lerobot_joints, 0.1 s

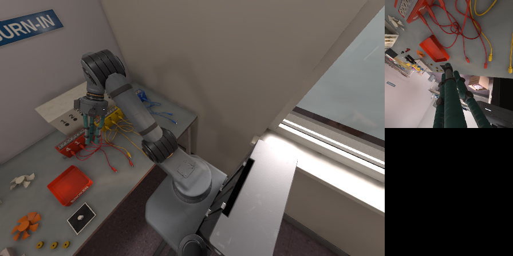R joints 5 3 33 95 15 89 -67, 561 124 166, -15 66 -74, 17 -72 -67, 24. Torso joints 703. Base. Camera -18 110 727, 33 -47 -82, -82 -58 0
{"j1.pos": 5.2, "j2.pos": 3.2, "j3.pos": 33.4, "j4.pos": 94.9, "j5.pos": 14.8, "j6.pos": 88.6, "j7.pos": -67.0, "grip.pos": 19, "t1.pos": 703.3, "forward.pos": 0.0, "left.pos": 0.0, "turn_left.pos": 0.0}

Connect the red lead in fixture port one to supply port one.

{"j1.pos": 5.8, "j2.pos": -3.6, "j3.pos": 40.1, "j4.pos": 84.2, "j5.pos": 4.1, "j6.pos": 99.5, "j7.pos": -75.6, "grip.pos": 19, "t1.pos": 703.2, "forward.pos": 0.0, "left.pos": 0.0, "turn_left.pos": 0.0}
